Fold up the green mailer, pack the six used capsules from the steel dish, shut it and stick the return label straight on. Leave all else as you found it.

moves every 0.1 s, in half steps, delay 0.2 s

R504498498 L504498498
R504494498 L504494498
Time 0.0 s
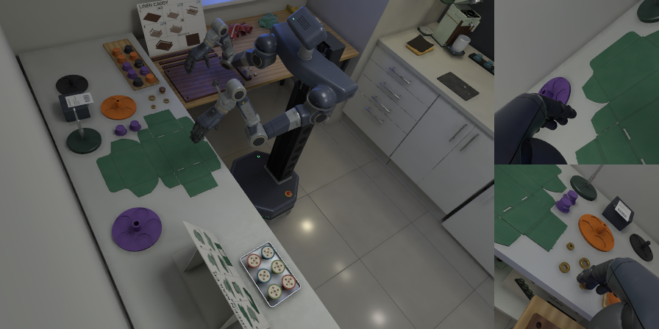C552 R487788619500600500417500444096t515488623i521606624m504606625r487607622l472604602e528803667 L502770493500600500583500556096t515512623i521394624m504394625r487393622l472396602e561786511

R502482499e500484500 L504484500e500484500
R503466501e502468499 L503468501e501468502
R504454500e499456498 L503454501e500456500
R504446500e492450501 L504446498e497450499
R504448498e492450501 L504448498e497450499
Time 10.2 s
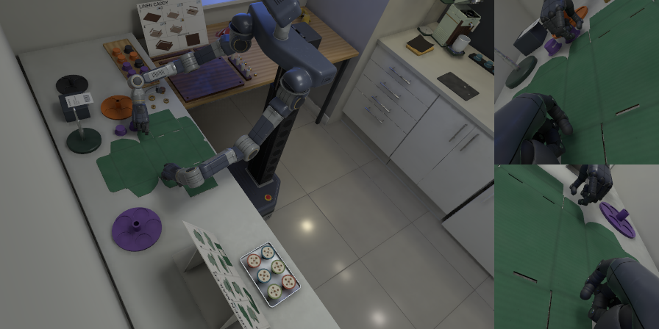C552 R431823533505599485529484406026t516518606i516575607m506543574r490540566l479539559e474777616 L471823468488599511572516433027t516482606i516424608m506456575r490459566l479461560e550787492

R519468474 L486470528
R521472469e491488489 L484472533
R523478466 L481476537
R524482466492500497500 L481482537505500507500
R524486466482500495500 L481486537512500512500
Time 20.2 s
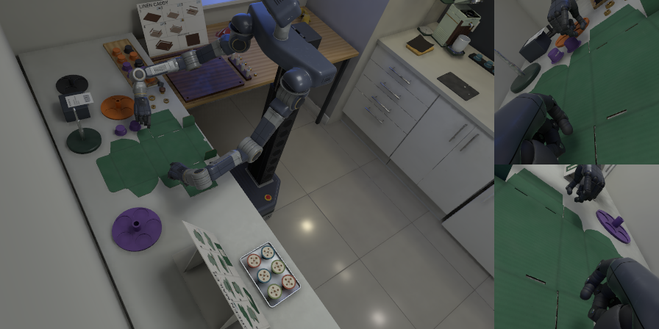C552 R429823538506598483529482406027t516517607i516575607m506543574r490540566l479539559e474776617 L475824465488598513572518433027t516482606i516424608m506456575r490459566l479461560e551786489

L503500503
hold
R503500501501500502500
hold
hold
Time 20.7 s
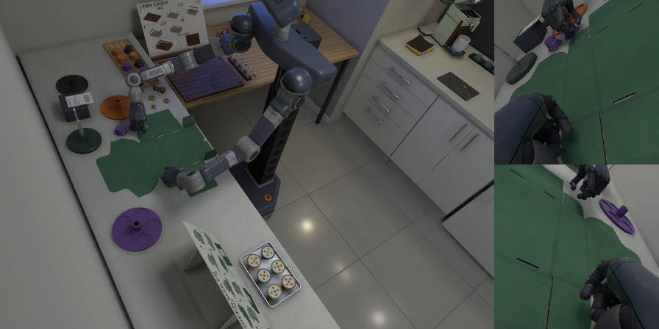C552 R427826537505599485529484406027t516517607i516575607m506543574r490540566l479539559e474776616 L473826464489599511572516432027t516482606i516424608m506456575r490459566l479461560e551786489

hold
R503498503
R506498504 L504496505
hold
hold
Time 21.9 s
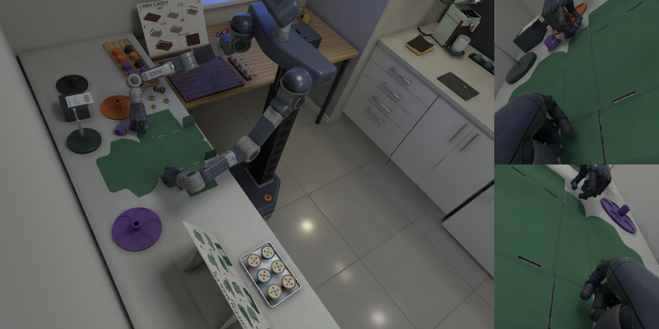C552 R428829536505599485529485406027t516517607i516575607m506543574r490540566l479539559e474777615 L473829464489599511572516432027t516482606i516424608m506456575r490459566l479461560e551786489

R498500490 L490500502
R508500483t499501500 L489500516t499500500
R510492483t498501500 L492492517
R507482491e494492501 L496482511
R507472491t498503498e493490503 L497474508
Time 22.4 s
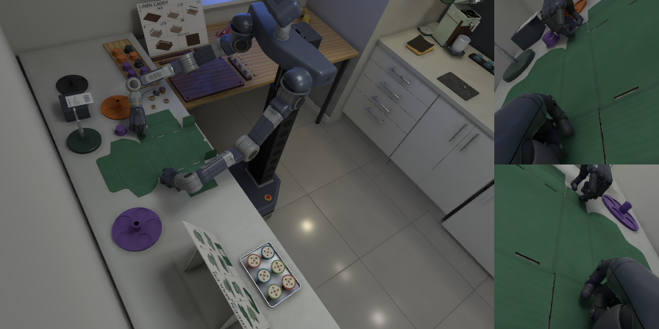C552 R427830534505599486529485405029t517516608i516575607m506543574r490540566l479539559e474776613 L470829465489599510572515433028t515484607i516424608m506456575r490459566l479461560e549785489

R507464491e494490502 L496468511
R506474498t500501499 L499474507t501499500
hold
L503498501
hold
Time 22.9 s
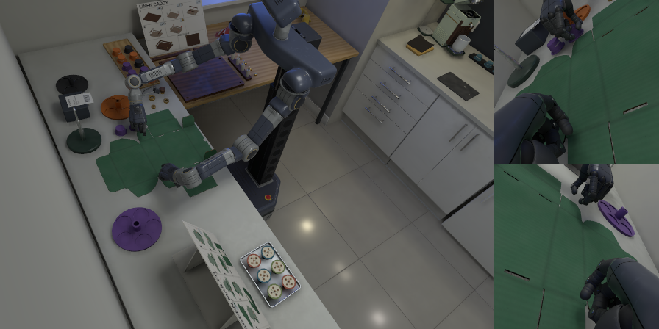C552 R428824532505599485529485406026t516518606i516575607m506543574r490540566l479539559e472775614 L469824466489599511572516432027t516482607i516424608m506456575r490459566l479461560e549785490

hold
hold
R501508517 L512500486
R498518531 L518502471
R500524526500502500500 L520502465
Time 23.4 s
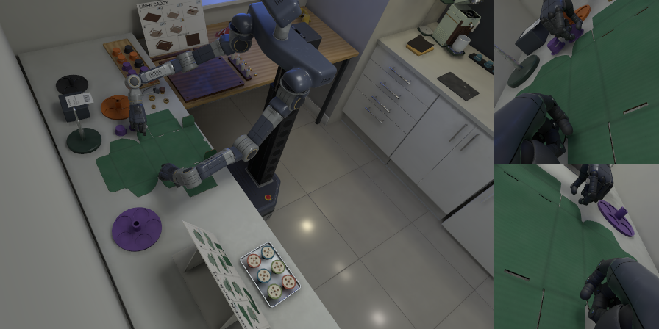C552 R428825533505599485529485406026t516518606i516575607m506543574r490540566l479539559e473775615 L470824465489599511572516432027t516482607i516424608m506456575r490459566l479461560e549784489

R502526510 L520504465
R507518495 L521504467
R510504487 L519502468
R512498482 L512502482
R513498479
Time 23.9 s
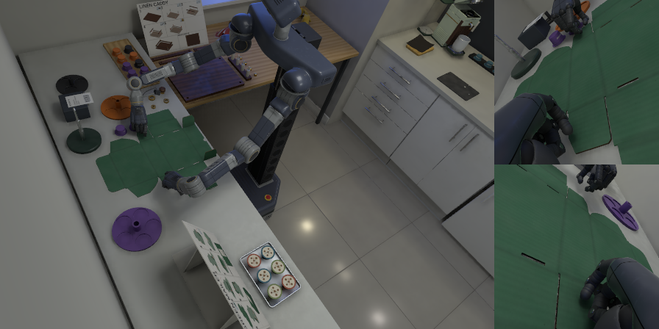C552 R428830535505599485528485405026t516518606i516575607m506543574r490540566l479539559e474777615 L475825455489599511572516432027t516482607i516424608m506456575r490459566l479461560e550781484

R515498478
R515498478
R514498477
R513498479 L503498501
R508498488
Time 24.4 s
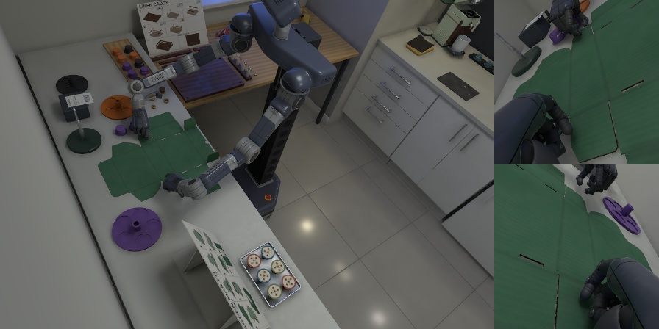C552 R432830529505599485528485405026t516518606i516575607m506543574r490540566l479539559e475778612 L475826455489599511572516432027t516482607i516424608m506456575r490459566l479461560e550781483

R505498496t501499501
hold
hold
R489500500500496500500 L507516506500496500500
R478500494500492500500 L509530511500492500500
R490500487t499500500 L501524517
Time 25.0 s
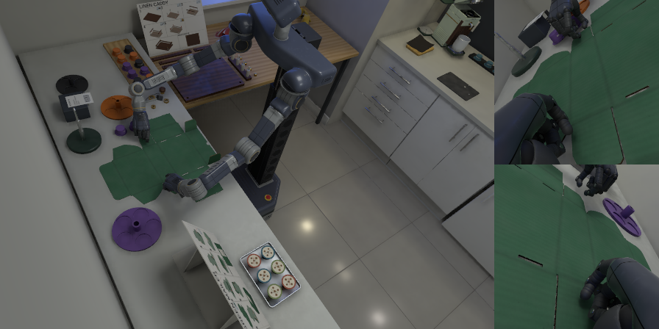C552 R432830527505599485529485405027t517518607i516575607m506543574r490540566l479539559e474777610 L475826454488599511572516433027t516482607i516424608m506456575r490459566l479461560e550782484

R508498483 L493506518
R510490489 L496490515
R508478494t500502499 L497480512
R508470494e492490506 L496470511
R509468492 L496468511t501497498
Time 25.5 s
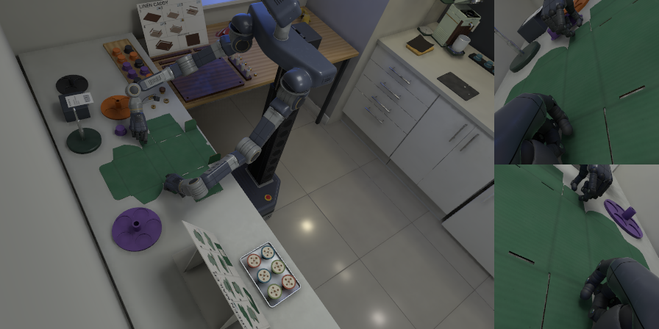C552 R430829525505599486532485406029t515515608i516575607m506543574r490540566l479539559e473774606 L475829457488599510575515435029t515484608i516424608m506456575r490459566l479461560e551784487

R509478492t502504498 L496480511
Lt501497498
Rt502504497 Lt501497498
L499500507
Lt501496498
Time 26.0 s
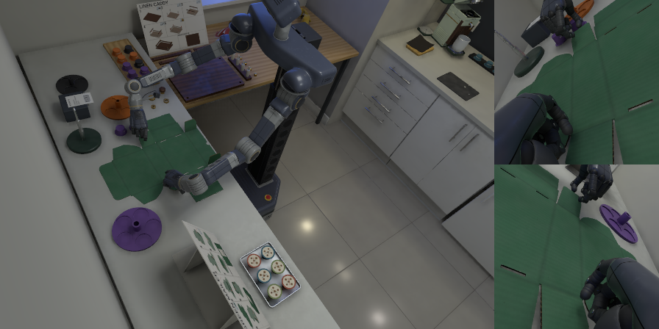C552 R430824524505599486532485406027t515517607i516575607m506543574r490540566l479539559e471773608 L475824458488599510574515435028t516484607i516424608m506456575r490459566l479461560e551784487

hold
Rt501502499
hold
R509496492 L496496511t502498499
R515482485 L490482517
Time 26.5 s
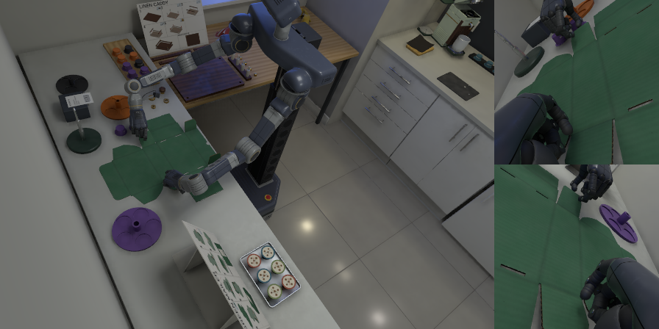C552 R430824524505599486532485406026t516518606i516575607m506543574r490540566l479539559e471773608 L475824458488599510574515435027t516482606i516424608m506456575r490459566l479461560e551784487

R521470478 L485472526
R525468472 L482470534
R527474467 L479476537
R529480461 L476482541
R531486461497500499500t502500500 L477488543503500501500t500499500
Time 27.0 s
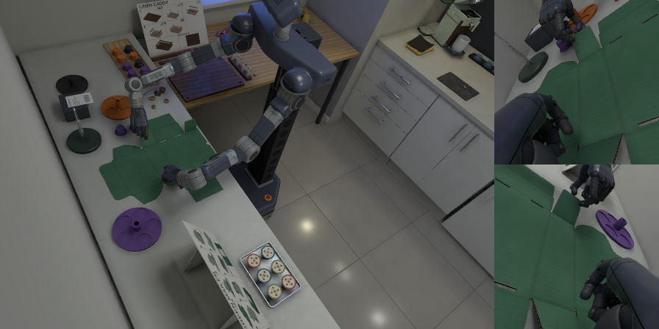C552 R433817520505599486532485406025t516519606i516575607m506543574r490540566l479539559e471771607 L472816462488599510574515435026t517481606i516424608m506456575r490459566l479461560e549784488

R529492461489500496500t501499501 L476494541508500508500t500500501
R528498464482500493500t501498501 L477498538514500513500t500502501
R526506469475500491500t501497501 L481508537519500520500
R521514473469500489500 L485516530522500525500t500503501
R518516477467500488500t500498501 L487516525523500527500t500502501
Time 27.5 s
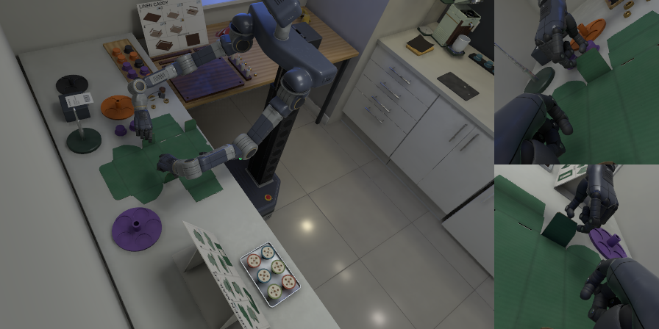C552 R440812510508597477531475408025t517520606i516575607m506543574r490540566l479539559e473775604 L465812472481597517573525436025t517480606i516424608m506456575r490459566l479461560e548786493

R517520484467500490500t499499501e525528493 L492520521522500525500
R514526492467502490500e523524492 L496526515522500525500
R508526494472502490500 L497526512520500522500
R510524489485500496500t499500500 L495522513
R513520486 L493520514
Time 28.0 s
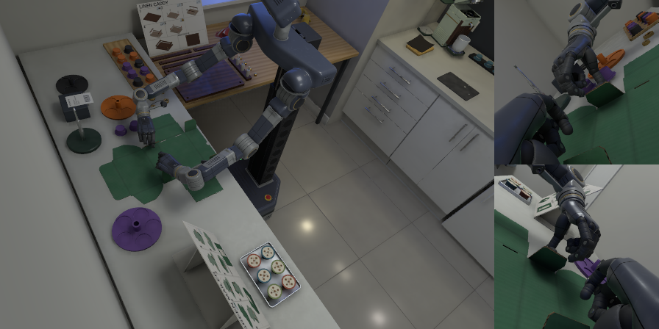C552 R444818504517584449527446420027t517517607i516575607m506543574r490540566l479539559e480783602 L461818478460584536563554445027t516482607i516424608m506456575r490459566l479461560e550789496

R510518489 L493520514
R509516492 L497516512
hold
R502498504 L503498501
R496484511 L506486493
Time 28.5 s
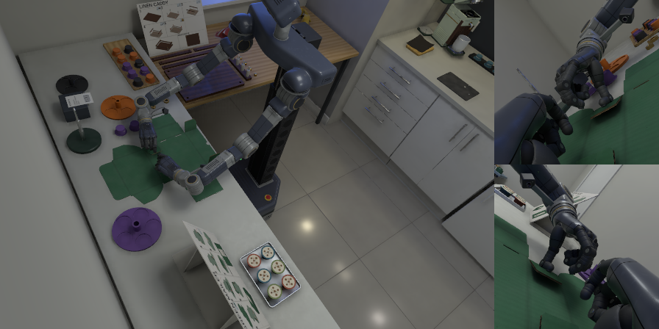C552 R446823500518582446526443422027t516517607i516575607m506543574r490540566l479539559e481783599 L459823481457582538562557446028t516483607i516424608m506456575r490459566l479461560e550789497

R492474517t501500500 L512474486
R489472520t501500500 L514472483
R490474522 L515474480
R487474525 L518474477501500502500t499500500
R484478529 L521478473
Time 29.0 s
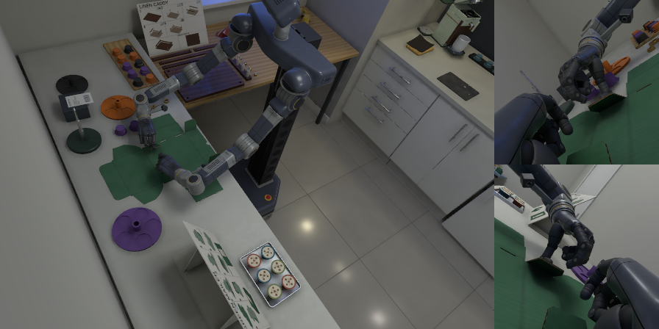C552 R444818504518582446526443422027t516518607i516575607m506543574r490540566l479539559e480783603 L461818478457582538562557446027t516482607i516424608m506456575r490459566l479461560e550789496

R481484532 L524484470
R481488543502500499500 L531488467499500498500t501500500
R486488565510500502500 L554488464494500492500t501500500
R495486585516500506500e498502560 L573486462488500488500
R500490591520500507500e502502565 L583490464485500485500
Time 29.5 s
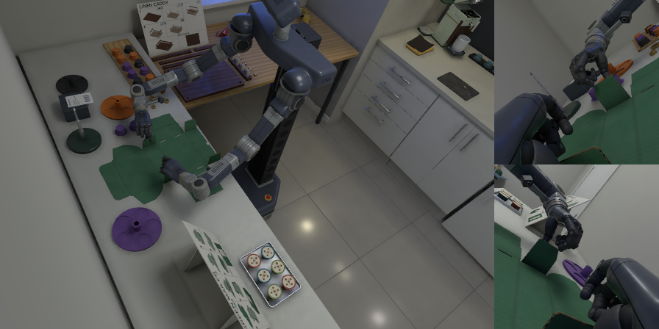C552 R439814514518583447526444421027t516518607i516575607m506543574r490540566l479539559e479783610 L468814469458583537562556446027t516482607i516424608m506456575r490459566l479461560e553789492

R503498592522500506500e505502557 L586496467484500483500
R506506589525498507500e507500551 L584506468484500479500
R508512588525498509500 L583512471483500477500
R507518586528500510500 L583518471482502479500
R504528581527500508500 L578530473482502479500
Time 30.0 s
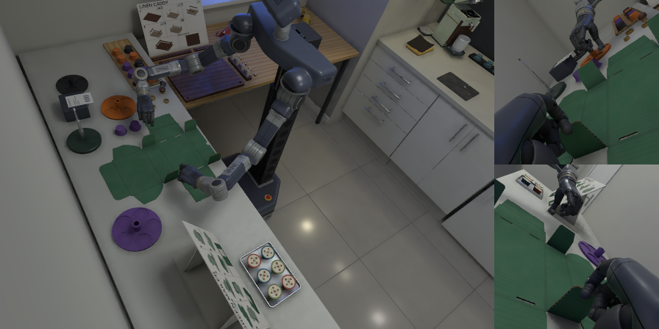C552 R438814539512593465530463412027t517518607i516575607m506543574r490540566l479539559e482784627 L492814459472593524571537439027t516482607i516424608m506456575r490459566l479461560e561793491

R497548564523498508500 L560550472483500481500
R493558544518498505500 L539558474487500486500
R494536522 L518536486
hold
hold
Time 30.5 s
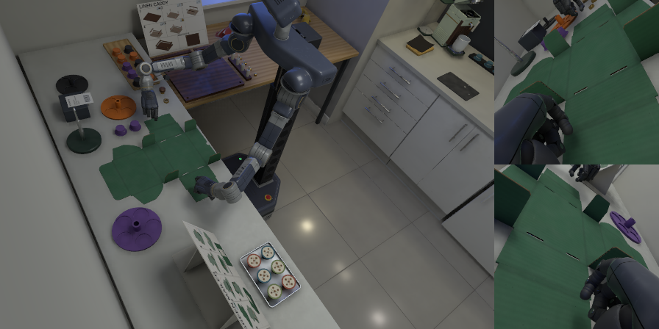C552 R437825557505599485532484407027t517518607i516575607m506543574r490540566l479539559e485785632 L508825451488599511575516435027t516482607i516424608m506456575r490459566l479461560e567795490

hold
hold
R503500501
R502500499 L500500500
hold
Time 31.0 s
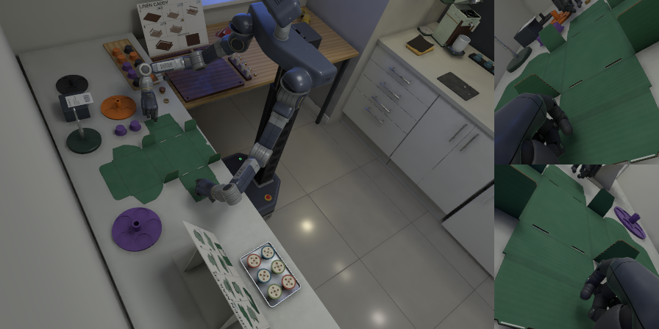C552 R437825558505599485532484407027t517518607i516575607m506543574r490540566l479539559e485785632 L508825451488599511575516435027t516482607i516424608m506456575r490459566l479461560e567795490

R500498500
hold
hold
R504516498 L502516504
R505532496 L501532508
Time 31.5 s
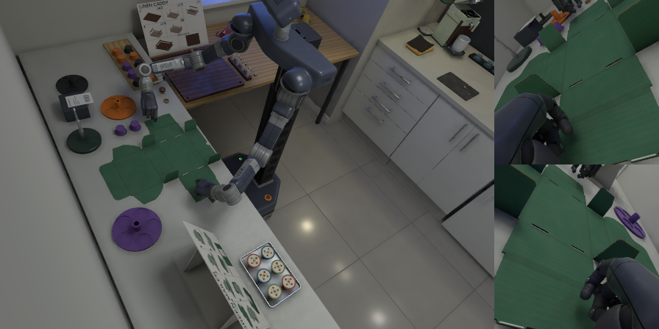C552 R437826557505599485532484407027t517518607i516575607m506543574r490540566l479539559e485785632 L508826451488599511575516435027t516482607i516424608m506456575r490459566l479461560e567795490

R509524490e500502496 L496524517
R513504484 L491506519
R510490489 L494492516
R508480492 L497480508
R508470492t500502499 L497472508500500500500t500498499
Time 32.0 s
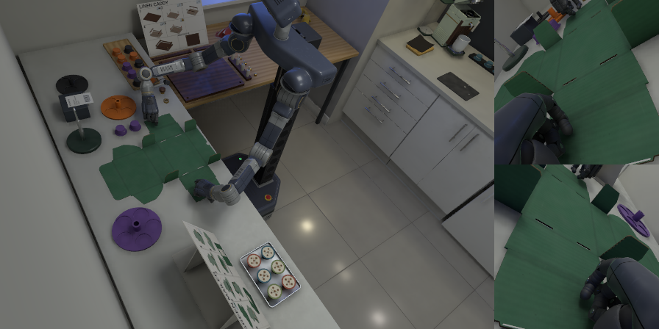C552 R438830555505599485532485406028t516516607i516575607m506543574r490540566l479539559e485786631 L507830454488599510575516435028t516484607i516424608m506456575r490459566l479461560e568796493

R509466492t500503498 L496468511t500497498
R513464486 L492464517
R515462480t501504498 L486462523t501496498
R521464473 L482464529t502496498
R525470467t501504498 L478470536
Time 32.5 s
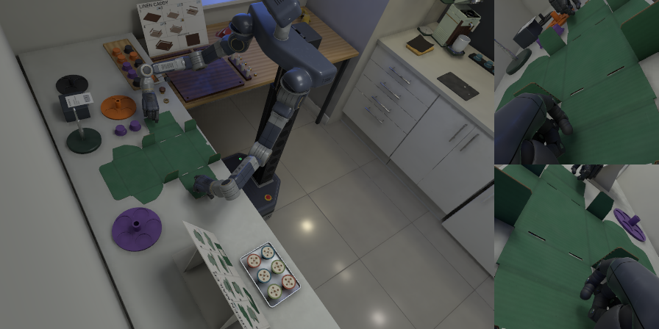C552 R439822553505599485532485406028t515516607i516575607m506543574r490540566l479539559e484785632 L506821455488599510575515435029t515484607i516424608m506456575r490459566l479461560e566796493

R527476462 L475478539t502496498
R528484459t502503499 L474486542504500500500
R530490459492500497500e502506490 L474492542509500505500
R528496459482500495500t501500500 L475496539512500512500
R526502465475500491500 L478504536518500521500t501502501
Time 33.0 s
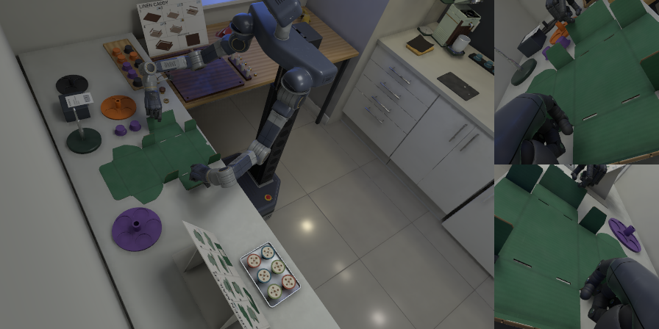C552 R445813545505599485532484407024t516520605i516575607m506543574r490540566l479539559e483784629 L500813464488599511575516435024t516479605i516424608m506456575r490459566l479461560e564796495

R524508470469500489500t501498501 L481510532524500525500
R521518473468500487500t500497501 L484518529524500525500t500504502
R518526477467500488500t500495502 L487524525524500525500t500506502
R515524480467500488500t500496501 L490524522523500527500
R514522487470500491500 L493524518519498524500t500502501
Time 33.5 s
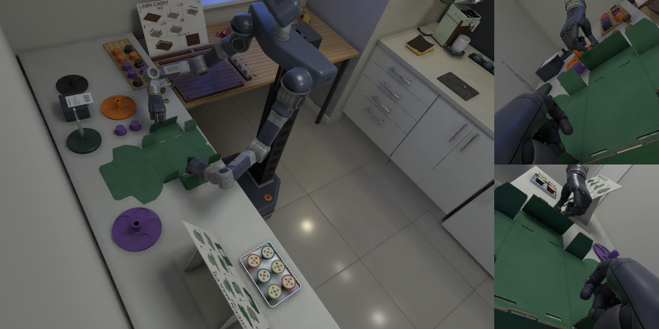C552 R451814536514591461529459414025t517519606i516575607m506543574r490540566l479539559e491792626 L494814473469591527569541440026t517481606i516424608m506456575r490459566l479461560e566800501

R514522487482500495500 L493524518513500514500t499501501
R514524483t500499500 L491522519
R511520484t500499500 L493520514
R508514492t499500500 L496516511
R506508498
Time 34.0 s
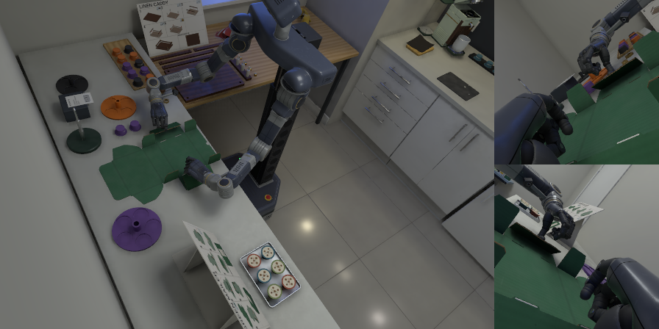C552 R455820531519582446527443422028t517517607i516575607m506543574r490540566l479539559e496796623 L490820478457582538562557446028t516483607i516424608m506456575r490459566l479461560e568801505

R503504501501500502500 L503504501499500498500
R492510512513500505500 L508510488491500489500t500499499
R484516524525500509500e476482515 L516518476482500479500
R482516525527500508500 L517516473481500480500
R485512522523500508500t501500500 L515512478484500483500
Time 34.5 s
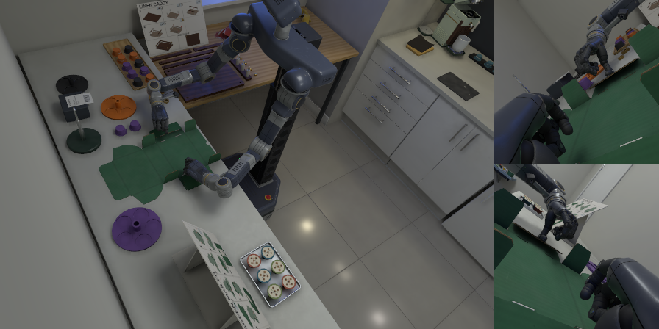C552 R454823532516586452528450418026t516518606i516575607m506543574r490540566l479539559e494794625 L491823477462586533565550443026t516482607i516424608m506456575r490459566l479461560e568801503

R490510517518500507500 L514510483487500484500t501501500
R490510517518500507500 L514508483487500484500t501502500
R484508524520500507500t500499500 L518508475487498484500
R482508529520500507500 L519508472487500484500t500501500
R487510521515500504500 L514512481489500490500t499500500i500501500
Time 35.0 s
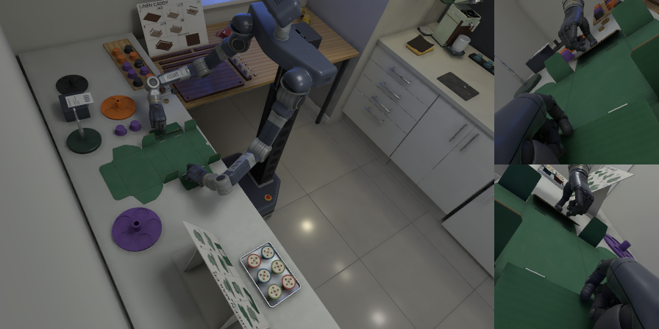C552 R450827538510595471531470410026t517518606i516576607m506543574r490540566l479539559e489791627 L496827471478595520572530437027t517482606i516424607m506456575r490459566l479461560e567800501

R497512508508500503500 L506514493494500496500
R506510498 L500510504
R509504492i500500501 L496504511499500498500
R510502487 L493502514i500500501
R512498486497500499500 L493500514501500502500
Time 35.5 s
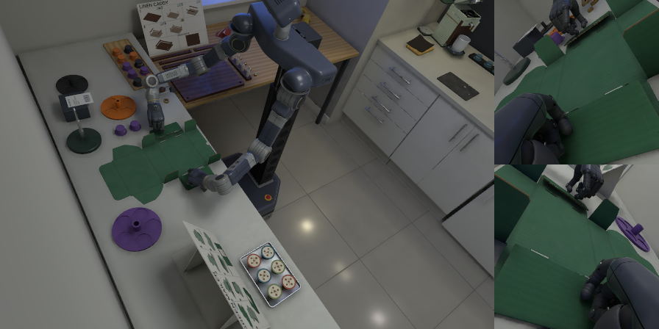C552 R447829542507598480532479407026t517518606i516575607m506543574r490540566l479539559e488790627 L498829467484598514574521436027t516483606i516425607m506456575r490459566l479461560e567799500

R509486492488500497500 L496486511508500509500i499497502
R508472494477500492500t500501500i499503502 L498472510517502519500t501499500
R508464494469500489500 L498466510521502524500
R510464493467498488500t501503499 L498466510522500525500t501499500i500501500
R511466491467498488500t501502500i501497499 L497466512524500526500t501496499i501504499m500500498r500500499l500500499
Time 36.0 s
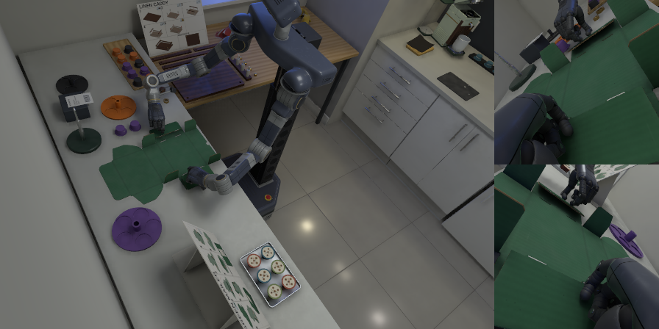C552 R448825540510595470530468410029t515515608i516576608m506543574r490540566l479539559e491791627 L497825469476595521572532438029t515485608i516424608m506456575r490459566l479461560e567799500

R514466487464500487500t501504500i501494498m500500498r500500498l500500499 L495466513526500530500t501495499i501505498m500500497r500500497l500500497
R516468487461500486500m500500497r500500497l500500498e515512494 L494466516526500530500m500500497
R516472487462498488500t501505500 L492470517525500528500m500500497r500500497l500500497
R513478486467500488500t502506499i501497499m500500497r500500497l501501498 L492478517524502525500t501495500i500501500m500500497r500500497
R512486486476500491500t502508498i501495499m500500497r500500497l501501498 L493486514519500520500t501498500m500500497r500500497l501499498
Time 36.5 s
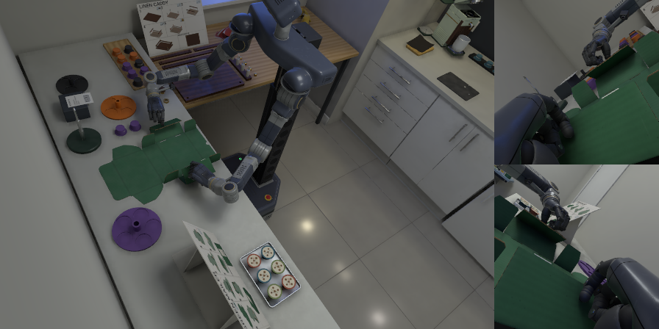C552 R450815538520579441526438426026t514516607i517571607m506543572r490540564l478539558e494794626 L495815471453579540560562448025t515483607i517429606m506456572r490459564l479461557e567799501

R505500496497500497500t501500500i499506501m500500503r500500502l500500502 L497498503504500505500t501500501i500499501m500500497r500500497l501499498
R498512505515500504500t501497501r500500502l500500502 L504512494488500488500t500502501i499495502m500500505r500499504l500500503
R491518515526500510500t501495501i499508501r500500502l500500502 L508518488482500479500i499494502r500499504l500500503
R487516521528500510500t501496501i499504501r500500502l500500501 L514516481482500477500i499494501
R478498536518504505500t500499500 L526500465487496486500r500500502l500500502
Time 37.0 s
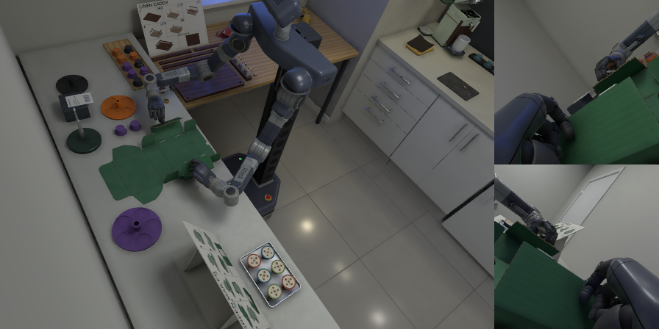C552 R450814538521576439525435428025t516519606i516575607m506543573r490540564l479540558e494794626 L495814471451576543558565450025t516482607i517427607m506457571r490459563l479460557e567799500

R471478549508508503500 L536478452493492494500e493490479
R482454538510514502500t500501500i500499500l501499501 L530454468492486492500i500501500r500501501l500501501
R497434519515522504500t500501500e506496530 L516434491490478487500
R506428508519526505500 L508428503488474483500
R509432505517524504500 L507432506491476484500
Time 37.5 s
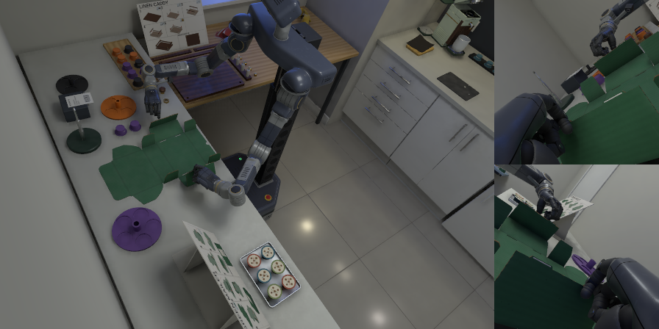C552 R444809547513586450520448417028t516517607i516577608m506543574r490540566l479539560e494792633 L502809462459586531569552450028t516482607i516423608m506456574r490459566l479461559e567799498

R505458502510514502500 L504460505494486492500
L501488502
hold
R502500499500500500500
L503498501
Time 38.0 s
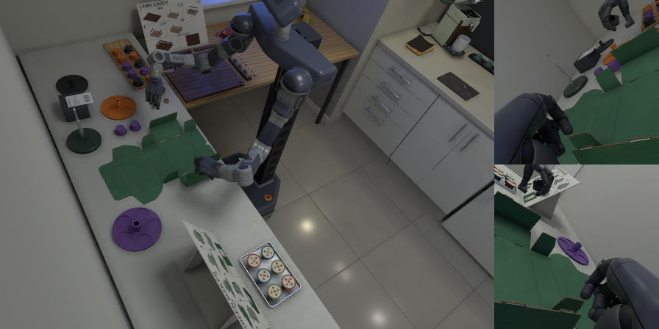C552 R445798548504591458509458410027t516518607i516576608m506543574r490540566l479539560e494791635 L503798462463591520580542458027t516482607i516424608m506456574r490460566l479461559e567799499

hold
hold
hold
L502500499
hold
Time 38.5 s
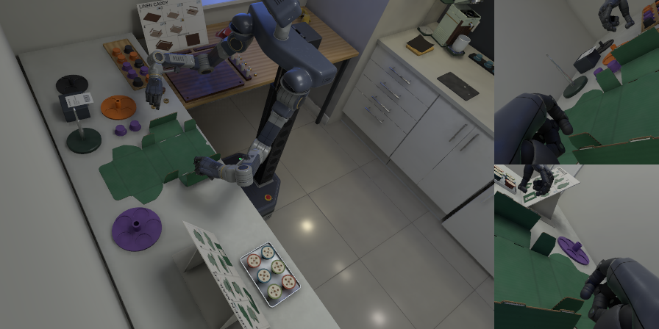C552 R445798548504591458509458410027t516518607i516576608m506543574r490540566l479539560e494792635 L503798462463591520580542457027t516482607i516424608m506456574r490460566l479461559e567799499

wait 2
Lt501500501i500499502m500500501
Lt502504508i500493510m499499512r499500503l501501501
Lt502514515i502482516m498486535r499499525l501502515
Lt498524515i503477513m498463546r497473551l499490538
Lt499524507i505484505m499444534r495444549l494459546
Lt499514500m500459514r498438526l490438526
Lt499506498i502497499m500477501r501467505l494449503
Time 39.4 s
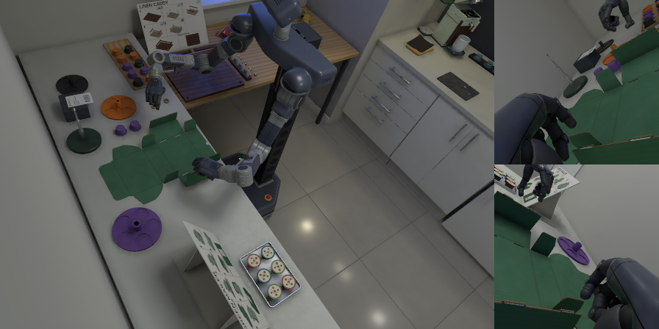C552 R445798548504591458509458410027t516518607i516576608m506543574r490540566l479539560e494792635 L503798462463591520580542457072t516502625i518399625m504432619r488447609l479458590e567799499

Lm500489499r502485498l500478495
Lm500493500r501493499l501491496
Ri500499500
R519500503503496507500t501505500i501495500 L501496513501494491500l500496498
R545500504509488520500 L499490533500484480500
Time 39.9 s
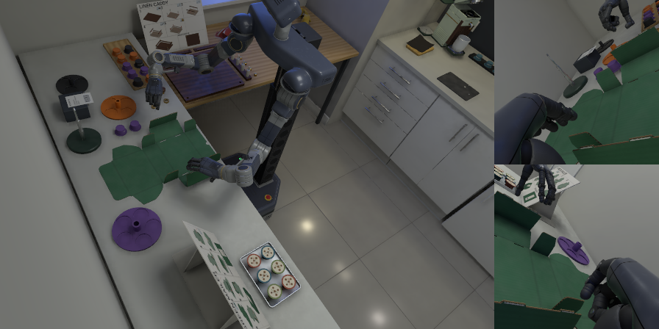C552 R445798548504591458509458410027t516518607i516576608m506543574r490540566l479539560e494792635 L503798462463591520580542457096t515512623i521397625m504394625r488394622l472399604e567799499

R561500506512484528500t500504500i500495500 L496484545498480475500
R564500507510482528500i500497500 L496484547497478473500
R564502507510482528500t500501500i500498500 L496486547498478470500
R563504505512482528500t500497500i500498500e525510509 L494486546499478472500
R563504505512482528500t500502499i501495498m500500499r500500499l500500499 L493484544499478472500
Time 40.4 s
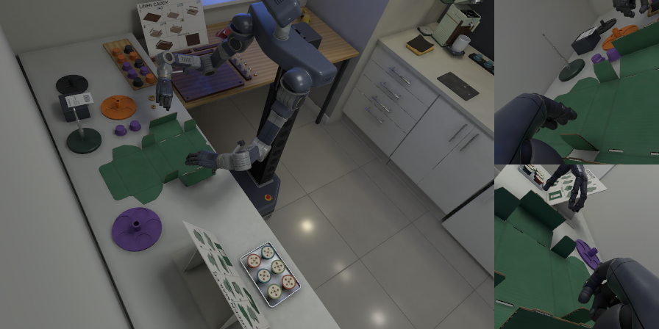C552 R457799550490593465528469409018t517523607i517570608m506543574r490540566l479539560e502796636 L502796472480597514593524471096t515512623i521397625m504394625r488393622l472395602e566800504

R563504505512482528500t500502500i500500499m500500501r500500501 L496486545499480472500
R565506505512482528500t500504499i500498499m500500499r500500499 L496486545497480473500
R567510504512482528500t500501500i499502501m500500501r500500501 L496486545497478473500
R560524498510486524500l500500501 L495484544500480474500e482486479
R548542486507490517500i500502501e557520482 L495486539499482477500e502482445
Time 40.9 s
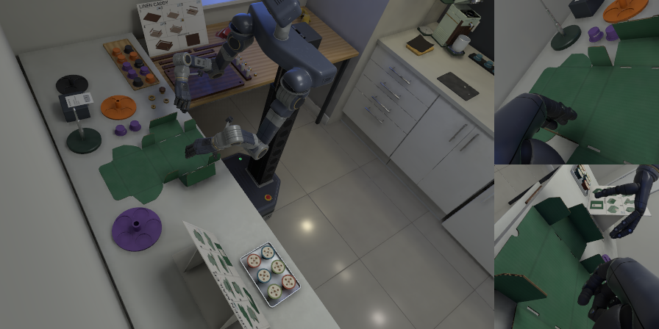C552 R474800551470591472549490414015t517525606i517567607m506543573r490540566l479539559e512800636 L501792484504599511600497491096t515512623i521397625m504394625r488393622l472395602e561799505

R539546479506492508500e559518479 L495490535499482478500e516472417
R525528487504496505500e539512483 L496492537500482476500e514458402
R511508495e513504494 L497496543502480473500e502444403
Re498500501 L493504544502476473500e489442424
L489514544502474473500e478448449
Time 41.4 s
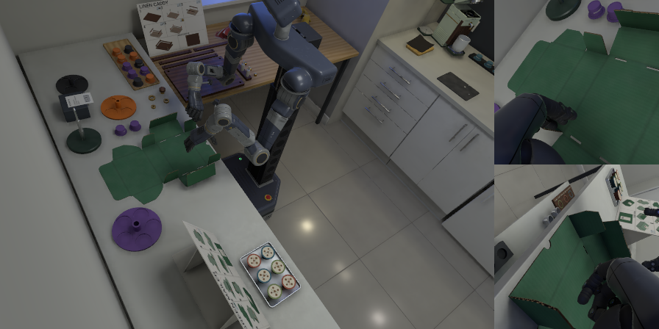C552 R483809548461588474556501417016t517525606i517569608m506543574r490540567l479539560e524804632 L500789495525596512596474509096t515512623i521396625m504394625r488393622l472395602e563789484

L484526544502474475500e474460470
L481538541504472479500e476470484
L477554538505470482500e483478490
R503500501 L474568535506470484500e486484493
L472576532507470486500e484498509
